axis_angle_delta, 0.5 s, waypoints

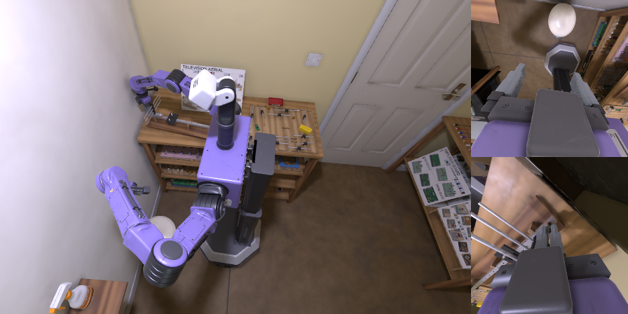R 615 -453 108, 0 0 -100, 79 -61 0, 8. L 380 251 322, 0 0 -100, 0 -100 0, 94. Base. Camera -23 563 1233, 3 -56 -83, -99 -13 6

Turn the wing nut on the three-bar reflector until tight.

right position: 0.0 0.0 0.1; rotation: 0.00 0.00 -1.00 79.6; gripper: 0.9
left position: 0.0 0.0 0.0
base: 0.0 0.0 0.0
